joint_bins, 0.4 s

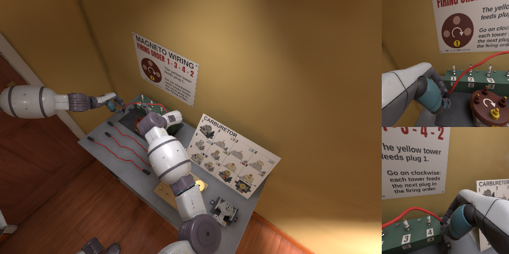R joints 97 12 -76 91 27 -82 106, 830 197 172, 23 39 -89, 91 -41 6, 2, tips 20 43 153, 24 75 156, 9 56 79. L joints 109 87 -99 115 40 -41 96, 695 484 126, 32 -32 -89, -83 -55 -10, 3, tips 21 -41 153, 24 -75 155, 9 -55 78. Torso joints 453. Base. Camera 454 -230 953, 45 34 -83, 68 -73 8

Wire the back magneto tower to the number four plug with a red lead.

117 129 144 121 113 156 158 0 128 128 128 128 128 128 128 128 128 120 119 134 126 110 144 198 0 128 127 128 128 128 128 128 128 128 127 128 128 128
